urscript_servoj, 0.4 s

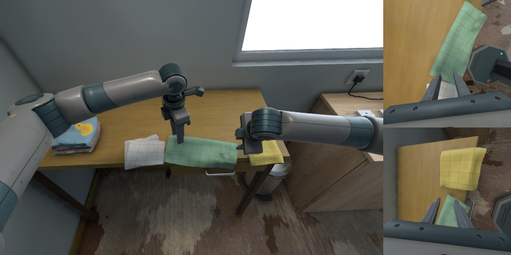R joints 64 48 -84 129 41 -86 -9, 563 -212 904, 46 -1 -89, -89 1 -46, 44. L joints 72 19 -81 96 73 -95 10, 587 26 919, 0 0 -100, -91 -41 0, 38. Torso joints 766. Base. Head -3 49. Camera 134 -5 1488, 66 -3 -75, -5 -100 0
servoj([1.1148, 0.8348, -1.4685, 2.2470, 0.7085, -1.5007, -0.1511]) # right
rq_move(168) # right
servoj([1.2623, 0.3237, -1.4098, 1.6822, 1.2812, -1.6558, 0.1751]) # left
rq_move(179) # left
set_torso([0.766])
set_base([0.000, 0.000, 0.0000])
set_head([-0.0504, 0.8508])

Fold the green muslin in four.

servoj([1.1691, 0.7750, -1.4144, 2.0825, 1.0239, -1.5401, -0.2051]) # right
servoj([1.2783, 0.3583, -1.4331, 1.6444, 1.2906, -1.6157, -0.1904]) # left
rq_move(173) # left
